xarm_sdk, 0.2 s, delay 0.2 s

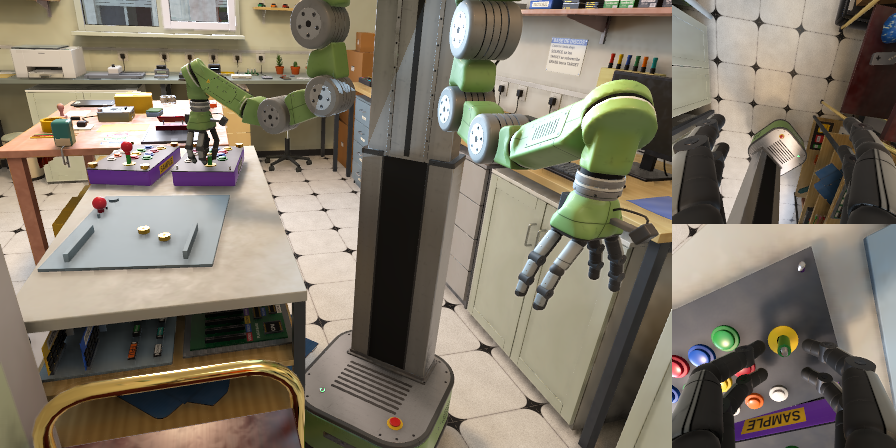R 91 -620 77, 0 0 -100, 97 25 0, 40, tips 18 -28 146, 18 28 147, -18 28 146, -18 -28 146. L 417 461 139, 0 0 -100, 79 -62 0, 126, tips 18 74 147, 18 -74 147, -18 -74 147, -18 74 147. Base. Camera 1109 442 494, -80 -45 -41, -50 86 3
right.set_servo_cartesian([91.0, -620.4, 77.2, 180.0, 0.2, 104.6])
right.set_gripper_position(269)
right.move_thumb(18.1, -27.8, 146.5)
right.move_index(18.4, 28.1, 146.5)
right.move_middle(-18.4, 27.7, 146.3)
right.move_ring(-18.4, -27.8, 146.3)
left.set_servo_cartesian([416.6, 461.4, 138.7, -180.0, 0.0, 52.0])
left.set_gripper_position(850)
left.move_thumb(18.4, 74.0, 146.6)
left.move_index(18.4, -74.1, 146.5)
left.move_middle(-18.4, -74.1, 146.5)
left.move_ring(-18.4, 74.1, 146.5)
base.move(0.0, 0.0, 0.0)

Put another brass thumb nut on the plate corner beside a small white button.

right.set_servo_cartesian([138.2, -593.6, 112.8, 179.8, 0.0, 111.5])
right.set_gripper_position(188)
right.move_thumb(18.1, -24.6, 146.8)
right.move_index(18.4, 23.7, 146.8)
right.move_middle(-18.4, 24.2, 146.6)
right.move_ring(-18.4, -24.2, 146.6)
left.set_servo_cartesian([416.4, 461.6, 138.6, -180.0, 0.1, 52.0])
base.move(0.0, 0.1, 0.0)
